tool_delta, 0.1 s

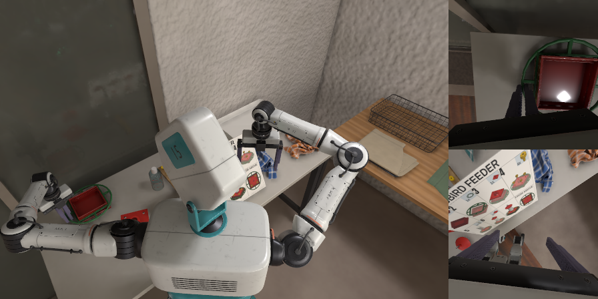R 128 821 766, 0 100 0, 100 0 -6, 128. L -694 1098 712, 0 100 0, 63 0 77, 8. Base. Camera 1120, 0 69 72, 100 0 0

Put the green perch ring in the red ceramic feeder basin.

R500500500 L500500497500500500492 B500500500
